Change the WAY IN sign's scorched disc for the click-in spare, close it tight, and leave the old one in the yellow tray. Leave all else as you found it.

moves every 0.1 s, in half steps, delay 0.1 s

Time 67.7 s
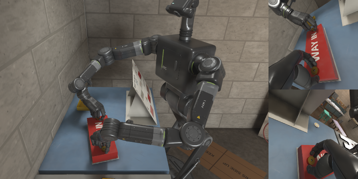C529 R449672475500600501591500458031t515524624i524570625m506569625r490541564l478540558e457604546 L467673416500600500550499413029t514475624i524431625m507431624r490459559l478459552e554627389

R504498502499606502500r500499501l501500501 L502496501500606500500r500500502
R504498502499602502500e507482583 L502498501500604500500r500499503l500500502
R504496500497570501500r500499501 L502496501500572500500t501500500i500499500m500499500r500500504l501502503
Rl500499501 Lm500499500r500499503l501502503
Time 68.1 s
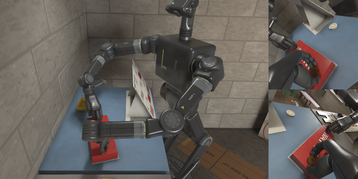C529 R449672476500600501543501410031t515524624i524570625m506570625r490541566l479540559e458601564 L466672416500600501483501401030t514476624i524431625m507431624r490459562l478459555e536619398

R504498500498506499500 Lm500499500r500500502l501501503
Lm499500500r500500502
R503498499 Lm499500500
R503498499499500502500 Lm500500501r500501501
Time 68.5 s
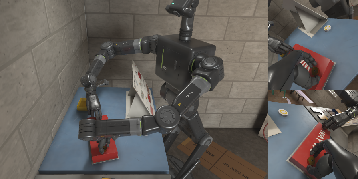C529 R449672475501600500537500407031t515524624i524570625m506570625r490540566l479539560e458601567 L466672416500600500477500403030t515476624i524430625m506430624r490459565l479461559e532617401

R502498501t500502500i500498500m500498500 Lt500499500i499501500r500501501
Rt500504500i500495500m500495500 Lt500496500i499504500m500504500
R502498501502498501500t500504500 Lm500505500
R502498501502496501500t500504500i500495500m500495500 L503500499500496500500t500497500i500504500m500505500
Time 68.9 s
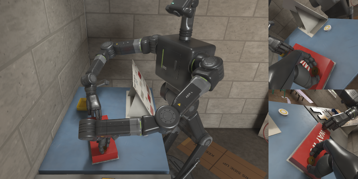C529 R449672476500600500537500407026t515526624i524567625m506567625r490540566l479539560e458601568 L466672416500600500477500403026t515474624i523432625m506432625r490460566l479460559e532617401

R503498499500492500500t500504500i500496500m500495500 L503500499500494500500t500502500i500504500m500505500
R503498499500486500500t500503499i500498499m500499499r500500499l500500499 L502498501500486500500i500504500
R503498499500476500500t501511497i499496498m500496498r500500497l500500498 L502498501500476500500t500498500i500500499m500501500
R502498501500450500500t501517495i499493498m500494497l501500497 L503498499499450502500t501488498i500503499m500504498r500500498l500500499
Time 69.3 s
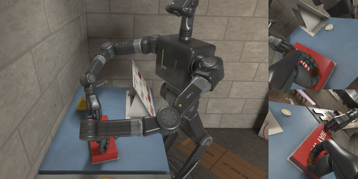C529 R449672476500600500543500410021t515528624i524563625m506564625r490540566l479539559e458601567 L466672416500600500483500401023t515475624i523437625m506437626r490460566l479460559e533618400

R501498498500422500500t501518495i499493498m500493497r500500497e492508434 L504498497499422502500t502481495i499506498m499508496r500500497l500500497
R504498497500404500500t500518494i499490497m499491496r500500497l501501497 L504498497502402501500t501485496m499507497l501500497
R504496497500398500500t500518494m499490496r500500497 L503498499502396501500t502485496i499507498m500508497r500500497
R504496497500396500500r500500497l501500498 L504498500502396501500t503483495i499508498m500508497r500500497l501499498
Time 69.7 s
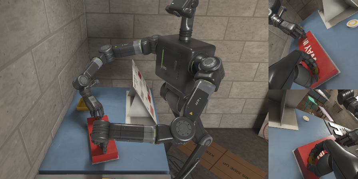C529 R449672476500600500583500444018t516530624i524563625m506563624r491540562l479539556e457603556 L466672416501600499535499407019t514471624i524437625m506437625r490460563l479460556e546624393

R503498499502398501500t500519494m500491497r500500497l500500498e506496392 L504498502499398502500t503482494i498509497m500509496l500500498
R503498499502396501500m500492497l500500498 L504498502499398502500r500500497l500500498
R503496499502396501500r499501497l500500498 L504498502501398503500l500500498
R503498499502398501500e520490413 L502498501502400501500r500499497l500499498
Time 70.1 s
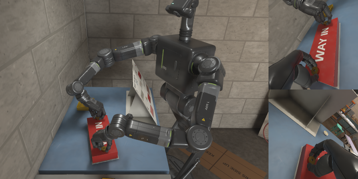C529 R449672476500600500600500510018t517530624i524562625m506563625r491540559l479540553e457603537 L467672416501600499587499451018t514470624i523437625m506437625r490460560l479460554e561629388

R503498499502398501500t499519494l500501499 L501498503500398500500
R503496499502398501500 L501498503498396499500
R503498499500400500500r500501499l500501499e512482457 L501498503497400501500t504483495r499499498l500499499
R503498499500430500500 L501496503499430502500
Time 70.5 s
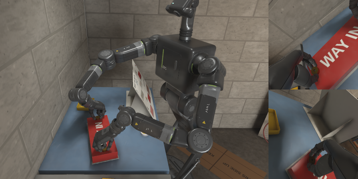C529 R449672476500600500571500570018t516530624i524562625m506563625r490541557l478540552e461601523 L467672416501600500599499517018t514470624i523437625m506437625r490459558l479459552e564635392

hold
Rr500502499l500501499 Lr500498499l500500499
hold
hold
Rt499510497i499495499m500495498 Lt502490497i499505498m500505498
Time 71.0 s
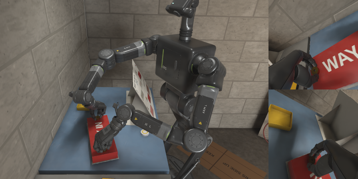C529 R449672476501600500554499584018t516530624i524563625m506563625r490543556l478542551e461599520 L467672416500600500593500538018t514470624i523437625m506438625r490457556l478458551e562639396

Rt500501500i500499500m500499500r500499500 L502498501498502499500t500499500i500501500m500501500r500501500
R504498500499504502500t500499500i500501500m500501500 L502498501500504500500t500501500i500499500m500499500
R502498501499514502500t500499500i500501500m500501500 L502498501500512500500t500501500i500498500m500498500l500500501
R502498501499546502500t499498500i500502500m500502500 L502498501500544500500t500502500i500498500m500498500
R502498501499580502500t499498500i500502500m500503500 L502498501498580499500t500502500i500497500m500498500
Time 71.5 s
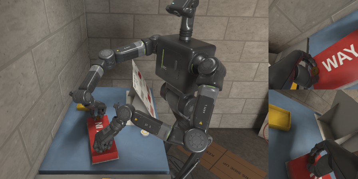C529 R449672475500600500559500581022t517528624i525565625m506565625r490542556l478542551e461599520 L466672416500600500595500532023t514473624i524435625m506435625r490458556l478458551e562639396

R501500503500602500500t500497500i500503500m500503500e487514541 L502498501500602500500t500503500m500497500
R501498503500606500500i500503500 L502498501500606500500m500497500r500501502l501500501
R500498504500604500500t500498500m500502500r500499502l501498502 L500496500502604501500t501502500m500497500r500501504
R500498504500602500500t499499500i499501500r500498506l501497503 L502496501502602501500r500501504l500500501
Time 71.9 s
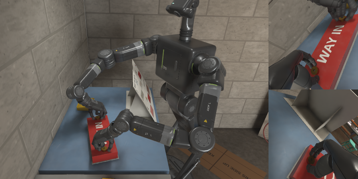C529 R449672475500600500596500527028t517525624i525568625m506568625r490542556l478542551e459602528 L467673416501600499594499467028t514475624i524432625m506432625r490459557l478458552e564631388

R500498504500604500500i499501500r500500505l500499504e487506595 L502496501502604501500r500500502l500501501
R501498503497604501500t499499500r500499503l500499503 L501498503502606501500i500499500r500500502l500500503
R501498503497606501500r500500502l500500502 L499496502502608501500r500501504l501502505
R501498503497606501500r500500502l500500502e500494605 L501496503500608500500i500498500m501499500r500501505l500501503
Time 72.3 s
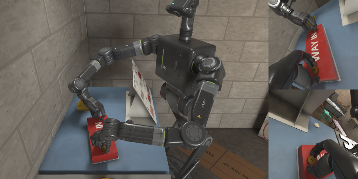C529 R449672475500600501591501458030t516524624i524569625m506569625r490541561l478539555e457604546 L467673416500600500550500413030t515476624i524432625m506431625r490459561l478459554e555625388

R503498504499606502500t499500500r500500502l501500502 L501496503500606500500
R504498502499604502500r500500502 L502498501500602500500r500500502l500500502
R504498500497570501500r500500502l500500502 L503496499500570500500
R504496500496532500500r500500502l500500502 Lr500500501
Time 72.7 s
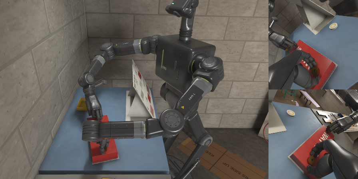C529 R449672476500600501543501410031t515524624i524569625m506569625r490540564l479539557e458601564 L466672416499600501484501401031t515476624i524430625m507430625r490460565l478460558e536619397

L504500497498508499500
R504498497500500500500r500500501
Rl500500501 L503498499l501501501
hold
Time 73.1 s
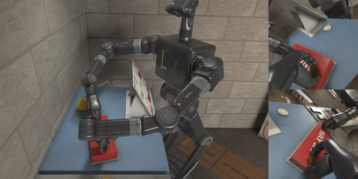C529 R449672475500600500536500407031t515524624i524569625m506569625r490541565l479539559e458601568 L466672416500600500476500403031t515476624i524430625m507430625r490460566l478460559e532617400

Rt500505500i500495500m500495500 Lt500496500i500503500m500505500
R502498501500498500500 L502498501498498499500i500508500
R502498501500496500500i500495500m500495500 L503498499500496500500m500505500
R503498499500494500500t500501500i500499500m501500500 L503498499500494500500t500497500i500503500m500505500
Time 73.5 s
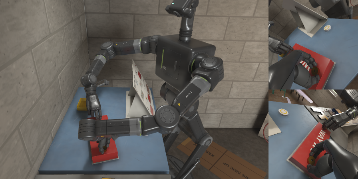C529 R449672476500600500537500407024t515527624i524565625m506565625r490541566l478539560e458601568 L466672416500600500477500403023t515473624i524435625m507434625r490460566l479461560e532617400

R503498499500490500500t500505498i500498499m500499499l501500499 L503498499500490500500t500498500i500499500m500501500
R503498499500484500500t501512497i499495498m500496498r500500497l501500497e497500485 L503498499500482500500t501491498i499503499m499503498r500499498l500499498
R503498499500464500500t501509498i499497499m499497499 L503498499499464502500t501486496i499506498m499505497r500500497l501500497
R503498499502434501500t501509498i499496499m500497499r500500497l501500497 L504498500499436502500t501493498i499504499m500502499l501500497
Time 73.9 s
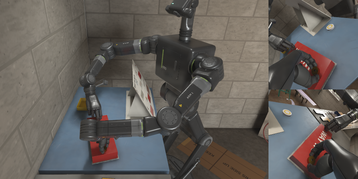C529 R449672476500600500545500411020t515529624i524564625m506564624r490541564l479539558e458601566 L466672416500600500486500401020t515471624i524436625m506437624r490460565l479461559e534617399

R504498497500410500500t500511497i499495499m500496499r500500497l501500497 L504498500500412500500t502492498i499504499m500502500r500500497l501500497
R504498497500400500500t499513496i499493498m500495498e495508404 L504498500502400501500t502490497i499505498m500503499r500500497
R503498499500396500500t499515496i499492498m500495498r500500497l500500498 L502498501502396501500t503487496i499506498m500504498r500500497l500500498
R503498499500396500500t499517495i499492498m500494498r499500497l500500498 L504498502501398503500t503485496i499507498m500505498r500500497l500500498
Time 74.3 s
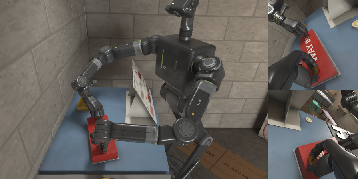C529 R449672476500600500587500451019t516529624i523564625m506563624r491540561l480539554e457604554 L466672416501600499543499410019t514470623i523436624m506437624r490460561l479461555e548624391

R503496499500398500500t500518494i499491497m500494497 L504498502501398503500t504484495i499508498m500506498l500500498
R503498499502398501500r500501498l500501498e516492399 L504498502499398502500t504483495i499509498r500499497l500499498
R503498499502398501500t500520494i499489497m499492497r500501498 L503498504500398500500t504482494i499511497m500508497l500499498
R502496501502398501500l500501499e517482418 L501498503500398500500
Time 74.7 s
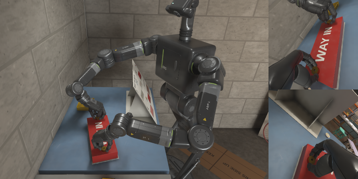C529 R449672475500600500598500518019t516530624i523564625m506562624r490541558l479540552e458603534 L467672415500600499591499458018t514470623i524436625m506437624r491460558l479460553e562628387

R504496502502396501500 L501498503499398502500r499499499l500499499
R502498501502396501500t499519494r500501499l500501499 L500498504499398502500
R502498501502414501500 L501498503499414502500
R502498501500452500500 L501498503498450499500t504481494m499508498r500498499l500499499
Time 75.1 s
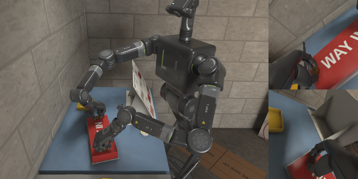C529 R449672475500600500564500577018t516530624i524564625m505562624r490541556l478541551e461601522 L467672416500600501597500525017t514470623i524437625m507438624r490459557l478459551e564635391

Rr499502499l500501500 L499498502498482499500
L499498502
R502498501 Lt505483495m500506497
Rt499515495i498491497m500494498 Lt504485496i498508498m500505498
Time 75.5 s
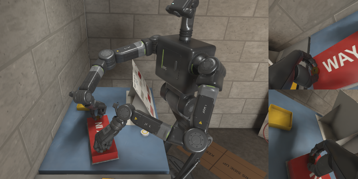C529 R449672475500600500554500584018t516530624i524564625m505562624r490543556l478542551e461600520 L467672416500600500592500538017t514470624i524437625m506438625r490457556l478458550e562638395

Rt499506498i499496499m500498499 Lt501494498i499503499m500502499
R502498501499502502500t500499500i500501500m500501500r500499500 L501498503500502500500t499500500i500499500m500499500
R502498501499504502500t500499500m500501500 L501498503500504500500t500501500m500499500
R502498501500510500500t500498500i500502500m500502500 L501498503500510500500t500501500i500498500m500498500
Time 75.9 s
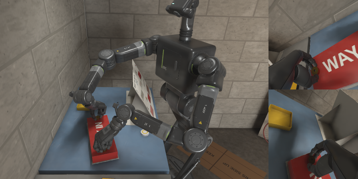C529 R449672475500600500554500584021t516529624i524565626m506563625r490543556l478542551e461600520 L466672416500600500593500538020t514472624i524436625m506437625r490457556l478458550e562638395

R501498503500542500500t500498500i500502500m500502500e498502504 L501500503498542499500t500502500i500498500m500498500
R501498503500576500500t500496500i500504500m500504500 L502500501498578499500t500503500i500496500m500496500
R498498504500598500500t500497500i500503500m500503500 L503498499500598500500i500498500m500496500
R501500503500602500500r500499502l500499502 L502496501502602501500
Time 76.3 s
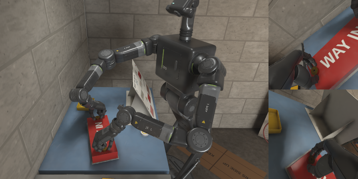C529 R449672475500600500579500561027t516526624i524569626m506567625r490542556l478542551e461600522 L466673416501600499600500504026t513474624i524433625m506434625r490457556l478458550e564635391

R501498503500602500500m500502500r500499506l500499503e482508570 L502496501502600501500m500498500r500501501l500501501
R501498503499600502500r500499505 L502496501500600500500i500499500r500501502
R500498504499602502500t500499500r500499504 L500496500500604500500t501501500l500501501
R503498504497604501500r500500502l501498503 L501496503502606501500r500501502l501502503
